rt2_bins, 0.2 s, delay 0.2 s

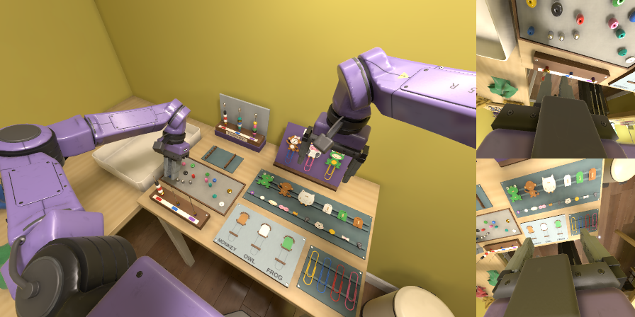R 488 39 286, 0 0 -100, 0 -100 0, 94. L 373 471 91, -43 -4 -90, 11 -99 -1, 19. Base. Camera 118 42 653, 57 36 -74, 53 -85 0

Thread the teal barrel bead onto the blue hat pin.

0 128 128 128 128 128 128 0 133 121 124 127 129 132 204 128 128 128
